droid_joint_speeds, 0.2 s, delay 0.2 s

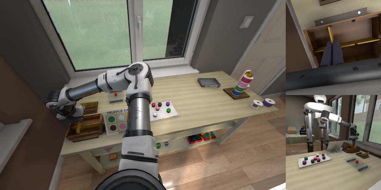R joints 22 106 -104 108 -91 72 90, 702 239 828, 21 -1 -98, -5 -100 0, 2. Torso joints 574. Base. Camera 250 -22 1371, 71 -19 -68, -26 -97 0

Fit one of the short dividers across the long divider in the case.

[0.01, -0.06, -0.01, -0.05, 0.05, -0.01, -0.07, 1.00, 0.000, 0.000, 0.000, 0.00]
